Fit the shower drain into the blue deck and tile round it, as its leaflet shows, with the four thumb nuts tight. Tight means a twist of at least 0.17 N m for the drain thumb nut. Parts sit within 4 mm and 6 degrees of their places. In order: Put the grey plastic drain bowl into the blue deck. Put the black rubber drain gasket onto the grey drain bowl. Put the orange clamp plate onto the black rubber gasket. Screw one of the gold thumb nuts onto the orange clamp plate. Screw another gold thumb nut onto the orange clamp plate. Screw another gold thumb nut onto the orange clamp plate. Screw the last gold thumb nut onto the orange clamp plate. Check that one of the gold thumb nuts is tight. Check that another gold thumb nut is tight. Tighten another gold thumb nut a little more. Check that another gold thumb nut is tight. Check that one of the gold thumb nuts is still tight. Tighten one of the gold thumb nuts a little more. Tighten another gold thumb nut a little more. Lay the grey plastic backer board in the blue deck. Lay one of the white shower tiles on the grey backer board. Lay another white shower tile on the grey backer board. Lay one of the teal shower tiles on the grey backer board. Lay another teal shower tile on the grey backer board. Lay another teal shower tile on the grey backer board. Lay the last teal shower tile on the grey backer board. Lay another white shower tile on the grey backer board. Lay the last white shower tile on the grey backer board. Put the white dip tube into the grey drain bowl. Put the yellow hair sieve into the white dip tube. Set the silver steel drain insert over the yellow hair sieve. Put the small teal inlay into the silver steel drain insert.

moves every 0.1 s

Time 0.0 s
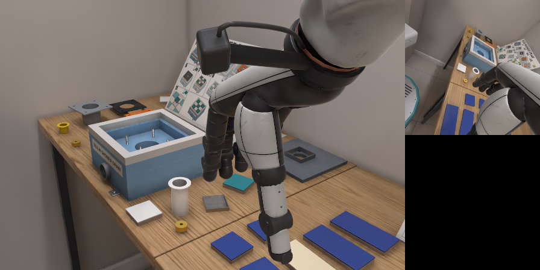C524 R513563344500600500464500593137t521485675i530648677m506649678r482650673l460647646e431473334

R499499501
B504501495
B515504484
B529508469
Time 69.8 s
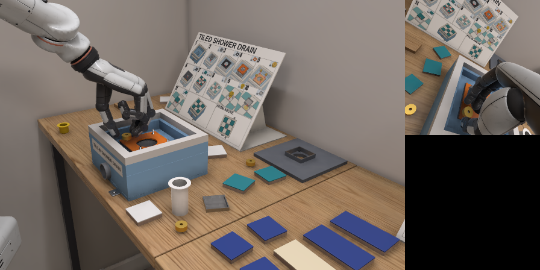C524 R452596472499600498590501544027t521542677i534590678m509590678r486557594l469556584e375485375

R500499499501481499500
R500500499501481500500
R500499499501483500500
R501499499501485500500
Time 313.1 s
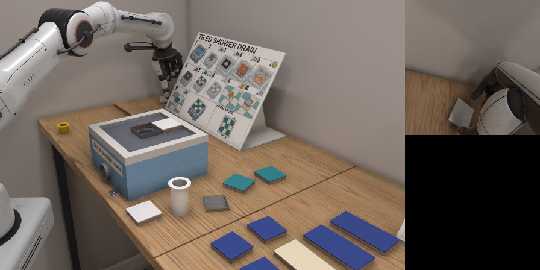C524 R467613601516599501491500600043t521522677i521610678m509562605r486557594l470555584e423536473

R499519499
R499514499500500499500
R499506499
hold
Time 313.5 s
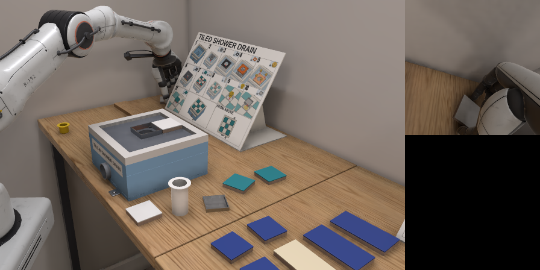C524 R467618601518598501491500600043t521522677i521610678m509562605r486557594l470555584e422537474

hold
Rt500504500i500497500
Rt500509500i500491500
Rt500513500i500488500
Rt500512500i500488500
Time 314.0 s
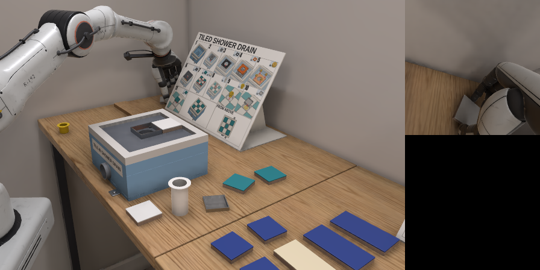C524 R467618601518598501491500600034t521528677i521604678m509562605r486557594l470555584e422537474

Rt501501500i501498500
Rt501506498i501494498m500500498r500500498l500500498
Rt502511497i502489497m500499495r500500496l501500496
Rt501513497i501487497r500500496l501501496
Rm500500495r500500496l501501496
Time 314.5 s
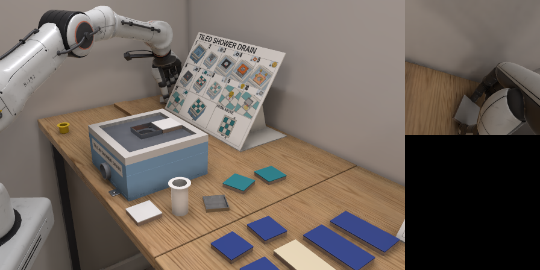C524 R467618601518598501491500600032t521529676i521603678m509561602r486557591l470555582e422537474

Rt501513498m500500495r500500496l501501496
Rr500500496
Rm500500496r500501496l500501497
Rm500500496r500501496l500501497
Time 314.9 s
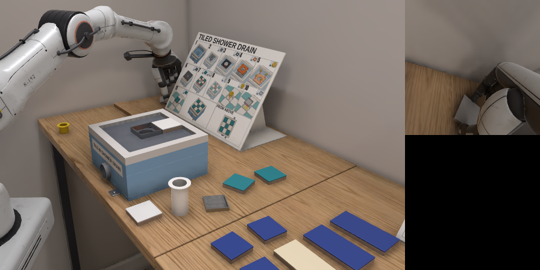C524 R467618601518598501491500600032t521529676i521603678m509561596r486557585l470557577e422537474

hold
Rm500501496r499501496l500501497
R500498499
R500490499
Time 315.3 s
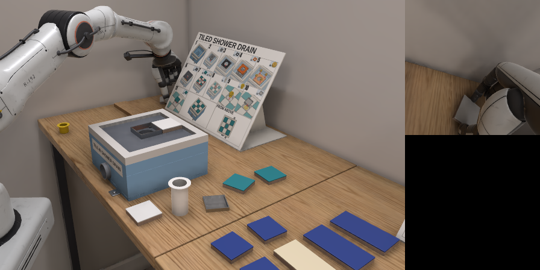C524 R467618601518598501491500600032t521529676i521603678m509562591r486558581l469558573e422537474

R499477499m500502498r500502499l500501499
R499459497
R500448493
R501448481r499502499
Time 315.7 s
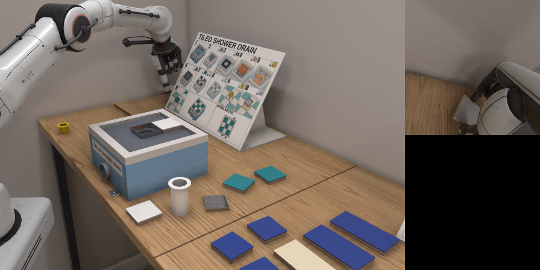C524 R467604600518598502491500600033t521529676i521603678m509564589r486560580l469559572e422532471

R502455469
R503469457
R504482450
R504490445
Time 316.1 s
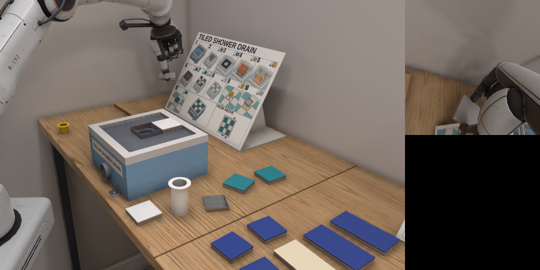C524 R469590584518598503491499600033t521529676i521603678m509564589r485561580l469559572e419513457

R504493444
R504495444
R504495443
R504495443
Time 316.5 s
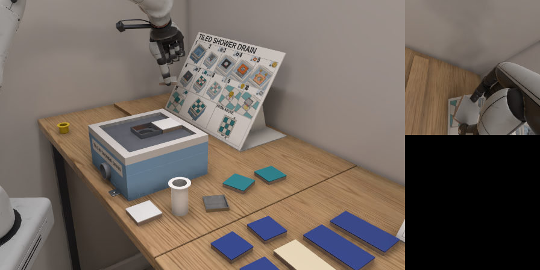C524 R471587560518598503491498600033t521529676i521603678m509564589r485561580l469559572e415498439

R504495443
R505495443
R505495443
R504495442
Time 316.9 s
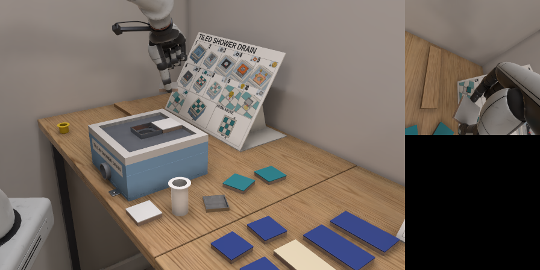C524 R474585536518598503491498600033t521529676i521603678m509564589r485561580l469559572e409490423

R504495444
R503497457
R503500472
R501501486
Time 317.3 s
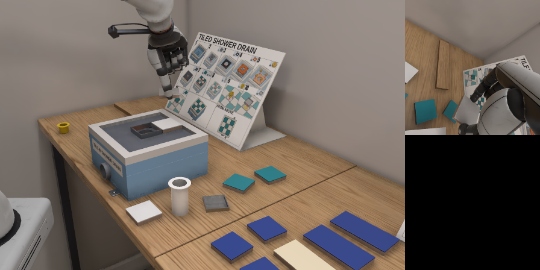C524 R476584517518598503491498600033t521529676i521603678m509564589r485561580l469559572e403487413

R500501495
hold
hold
hold
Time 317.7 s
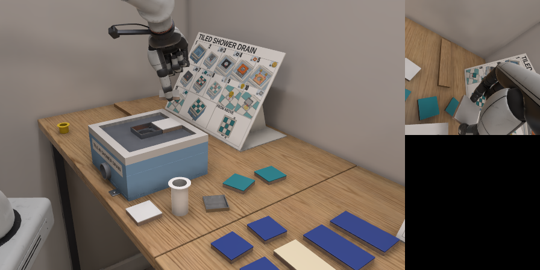C524 R476584516517598502491500600033t521529676i521603678m509564589r485561580l469559572e403487413

B493505500
B482514500
B470524500
B463529500
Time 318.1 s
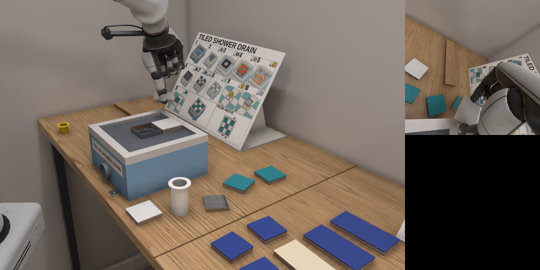C524 R471584509517599501491500600033t521529676i521603678m509564589r485561580l469559572e398487406

B461530500
B467526500
B478518500
hold
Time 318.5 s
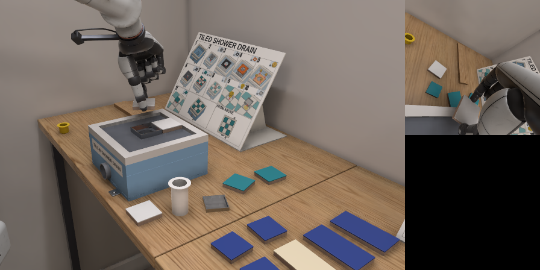C524 R460584494518598502491499600033t521529676i521603678m509564589r485561580l469559572e388487391

hold
hold
hold
hold
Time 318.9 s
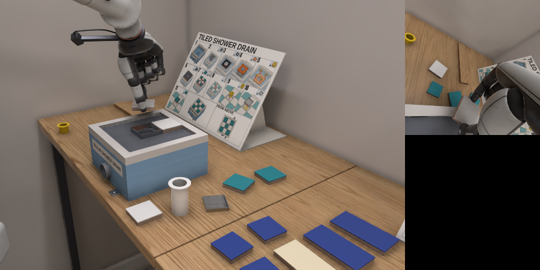C524 R460584495517598502491500600033t521529676i521603678m509564589r485561580l469559572e388487391

R499492499500502500500
R499487499500506500500
R499487498500513500500
R499492496500520500500
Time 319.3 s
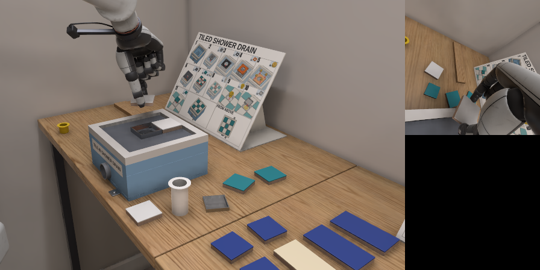C524 R460580494517599500501500600033t521529676i521603678m509564589r485561580l469559572e385486389

R498495495500523500500
R497496494500522499500
R497497494500521499500
R498498493500521499500
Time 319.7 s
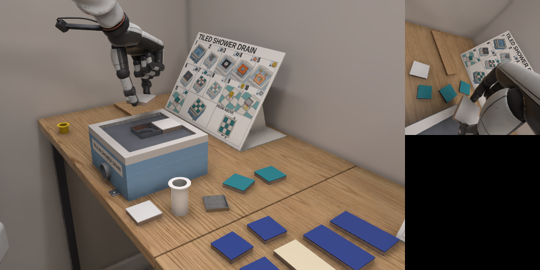C524 R460579492516599494534500594033t521529676i521603678m509564589r485561580l469559572e380486385

R498498492500521499500
R498498491499521499500
R497499490499522499500
R497500488499525499500
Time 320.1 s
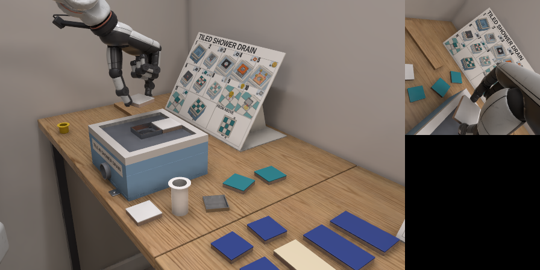C524 R459579488513599490562500578033t521529676i521603678m509564589r485561580l469559572e378485383

R497501486499527499500
R497501484499528499500
R497502483499529500500
R497503481499530500500
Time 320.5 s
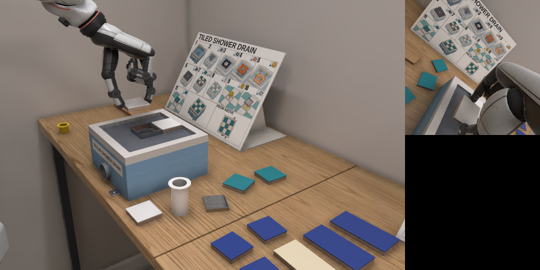C524 R457579481508599486589500546033t521529676i521603678m509564589r485561580l469559572e377485383

R497504480498531500500
R496504480498530500500
R496504481498530500500
R497505480498531501500
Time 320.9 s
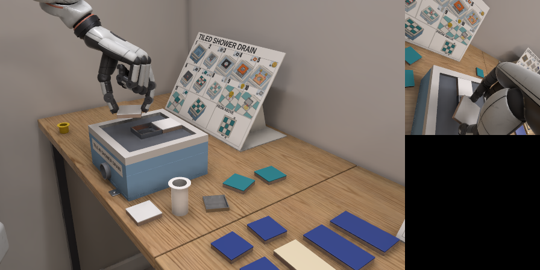C524 R456581472501599484600499502033t521529676i521603678m509564589r485561580l469559572e379486387

R497504482498530501500
R497505483498530501500
R497505485498530501500
R498505486498530501500
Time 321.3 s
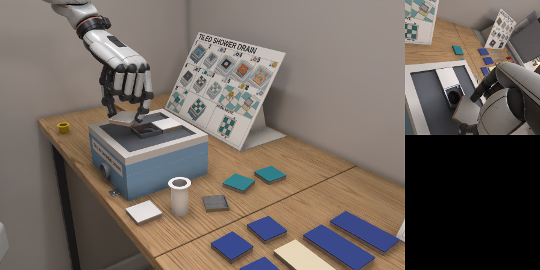C524 R454583465493599485591500458033t521529676i521603678m509564589r485561580l469559572e383487395

R498506487498530501500
R498506488499530502500
R499507491499526502500
R500507495499518501500
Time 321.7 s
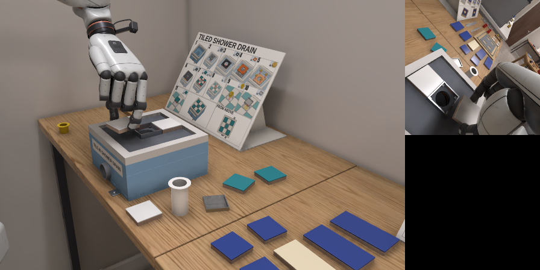C524 R454585461487599489568501427033t521529676i521603678m509564589r485561580l469559572e388490403

R499506498499511501500
Rt500513498i502488498
hold
hold
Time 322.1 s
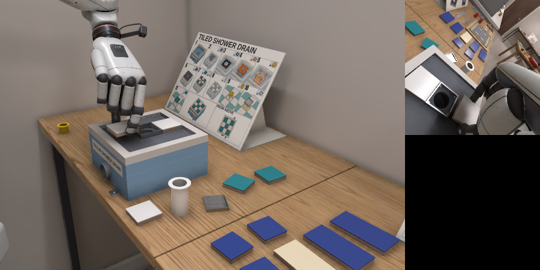C524 R453587461485598490558500418033t521529676i521603678m509564589r485561580l469559572e390491406

hold
hold
R500500499
R501502499499500500500
R501503500
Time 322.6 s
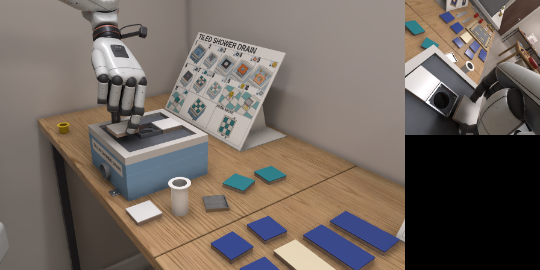C524 R453587461485598490558500418033t520529676i522603678m509564589r485561580l469559572e391491406

R500503500
R499503500
R500503499
hold
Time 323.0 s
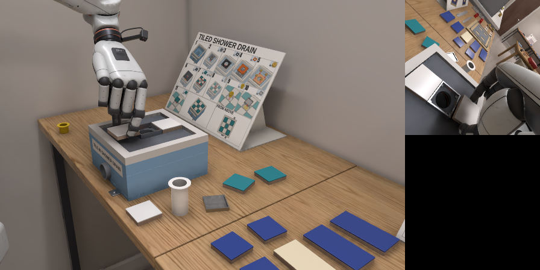C524 R454589461485598489558499418033t520529676i522603678m509564589r485561580l469559572e391492407

R500500500
R500500500
R501500500
R501502500
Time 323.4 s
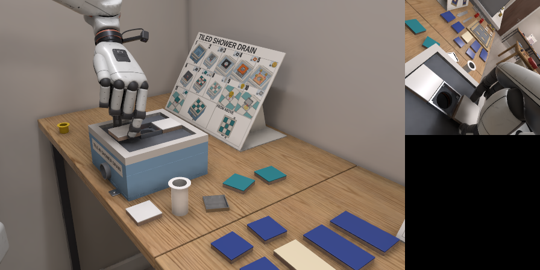C524 R454590461485598489558499418033t520529676i522603678m509564589r485561580l469559572e391492407

R500504500
R499505499
R499504499
R499503499
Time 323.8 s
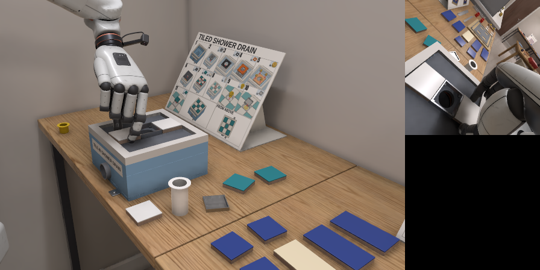C524 R454592461485598489558499418033t520529676i522603678m509564589r485561580l469559572e392492408

hold
Rt502512498
hold
Rt502511499i501490499
Rt500504500i500496500
Rt499500500i500501500
Rt500499500
Rt500498500i500502500
Rt500497500i500502500
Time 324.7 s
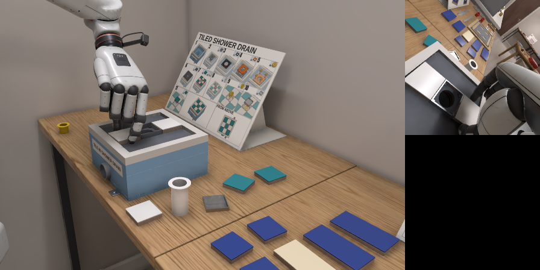C524 R454592461485598489558500418036t520527677i521605678m509564589r485561580l469559572e392492408

Rt500495500i500504500m500500501r500500501l500500501
Rt501494500i500506500m500499507r500500504l500500504
Rt501495500i500506500m500499508r500497508l500499505
Rt501496500i500505500m500500508r500498505l501498505
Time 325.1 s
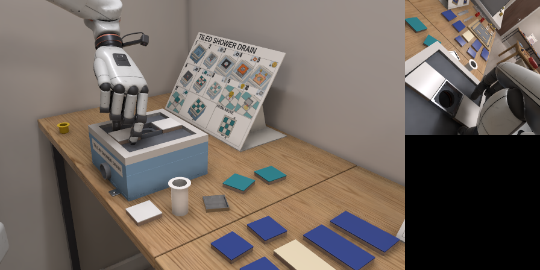C524 R454592461485598489558500418044t521522676i521611678m509563596r485559585l468559577e392492408

Rt501497500i500501500m500500508r500497508l502495506
Rt501498500i500499500m500499507r500498507l502497505
Rt501499500i500498500m500498506r500498505l501499505
Rt501503500r500500503l500501503
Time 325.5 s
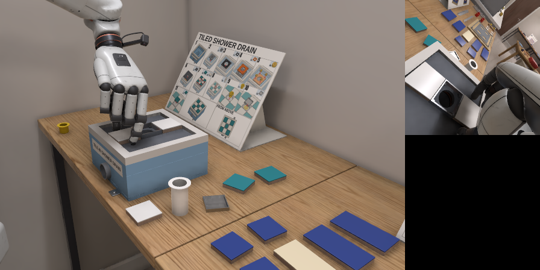C524 R454592461485598489558500418045t521520676i521611678m509562604r486557593l470555583e392492408

Rt501508500i501495500m500500499r500501499l500501500
Rt501512499i501491499m500500495r500500496l501501496
Rt500509499i500493499r500500496l501501496
Rt499497500i499503500m500500503r500500502l501499503
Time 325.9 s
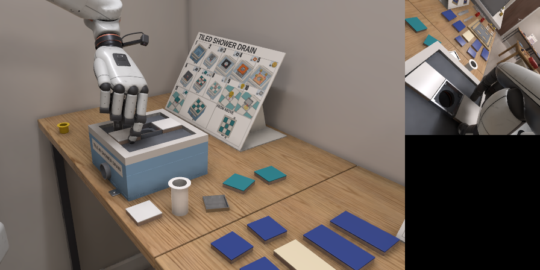C524 R454592461485598489558500418034t522529676i522605677m509562601r486557590l470556580e392492408

Rt499492501i499507501r500500503l500500502
Rt500492501i500507501r500500503l500500503
Rt500493500i500502500r500500501l500500501
R500496499t500493500i500503500r500500501
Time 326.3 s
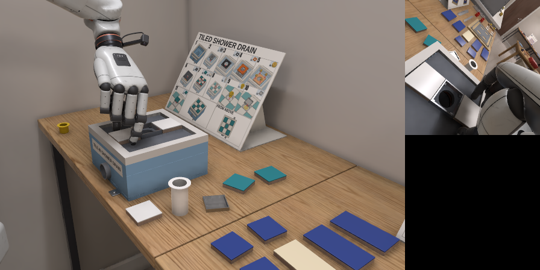C524 R454592461485598489558500418046t521520677i521611678m509562606r486557593l470556584e392492408

R502488499500499500500t500493500i500503500
R511482497501498499500t500498500
R529483493501496498500t500502500i500501500
R544489490501495498500
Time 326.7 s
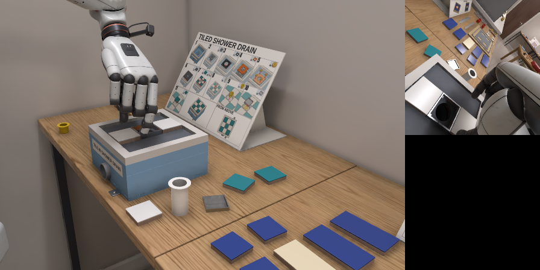C524 R463586460487599489561500421050t521517677i521614678m509562606r486557594l470556584e392492406

R551495489501495498500
R553497489502495497500
R552498489502494497500
R551499489503493496500
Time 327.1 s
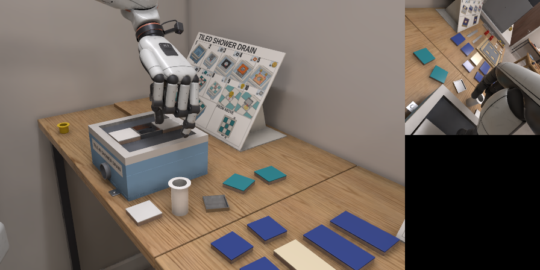C524 R483585456489599491567500425049t521518677i521614678m509562606r486557594l470556584e399494407

R551499489503492495500
R551499489503492495500
R551501490503492496500
R550507489503492496500
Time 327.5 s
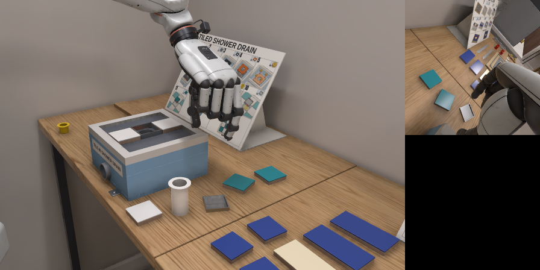C524 R509586452494600494576501435049t521518677i521614678m509562606r486557594l470556584e407496407

R544518490504492495500
R535530492504492495500
R521542495504493496500
R509544498503495496500
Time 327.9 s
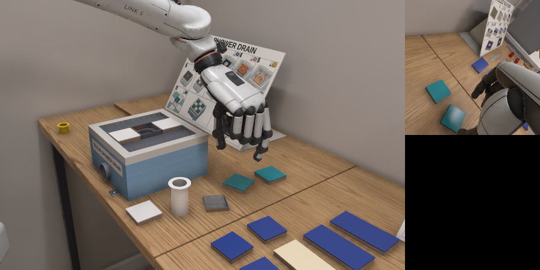C524 R523601450497600498583501444049t521518677i521614678m509562606r486557594l470556584e414500407

R502536499502497497500
R499522500501498498500
R498510500
hold
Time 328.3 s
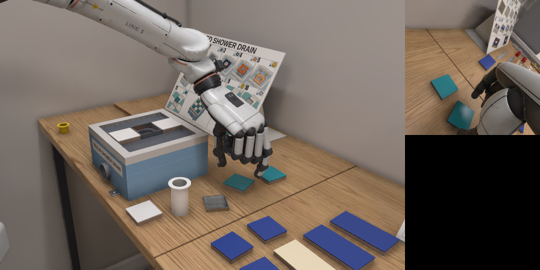C524 R523609449499600499584500446049t521518677i521614678m509562606r486557594l470556584e416501408

hold
hold
R500505499501502499500
R500510499501504499500
R499515499
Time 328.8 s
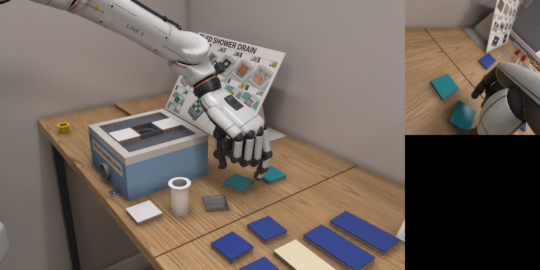C524 R523612449500600500582500443049t521518677i521614678m509562606r486557594l470556584e417502409

R499516499500501500500
R499516499500501500500
R499511499
R499506500
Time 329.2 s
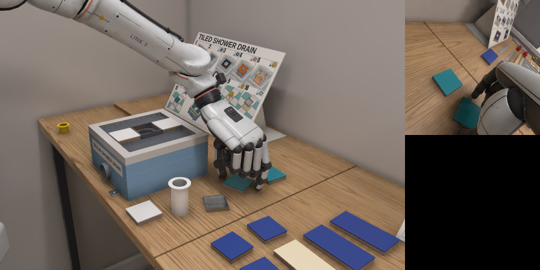C524 R523618449500600500581500442049t521518677i521614678m509562606r486557594l470556584e419504410

hold
Rt501500500
Rt501503500i501497500
Rt501509500i501491500
Rt501512500i501488500
Rt500512500i500488500
